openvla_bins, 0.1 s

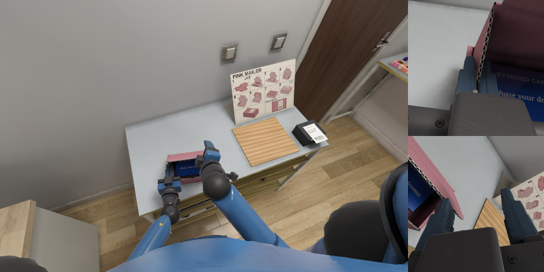R 6 60 716, -13 -35 93, 26 -91 -31, 60. L -160 148 851, -15 -66 74, 99 -14 7, 6. Base. Head -8 56. Camera 887, 0 -57 -83

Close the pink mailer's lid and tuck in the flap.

121 125 128 124 133 112 163 128 128 128 127 127 129 0 128 128 128 128 128
